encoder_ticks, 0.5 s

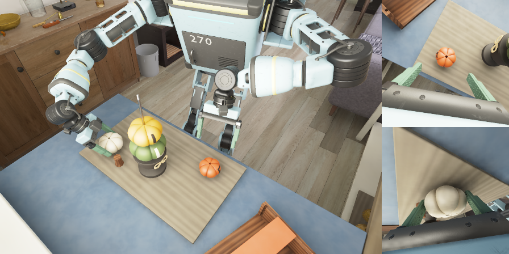R joints 91 38 -79 58 -69 83 -102, 557 -253 36, -25 52 -82, -91 -42 0, 92. L joints 122 37 -111 124 -120 74 94, 470 139 132, 41 1 -91, -1 -100 -1, 110. Torso joints 419. Base. Camera 999 264 759, -64 -26 -73, -37 93 -1
3086,2480,1154,2706,1266,2987,888,92,3437,2465,785,3464,679,2890,3118,110,419,0,0,2048

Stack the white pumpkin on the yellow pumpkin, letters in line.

3086,2480,1155,2706,1266,2987,888,79,3437,2465,785,3464,680,2890,3118,110,419,0,0,2048
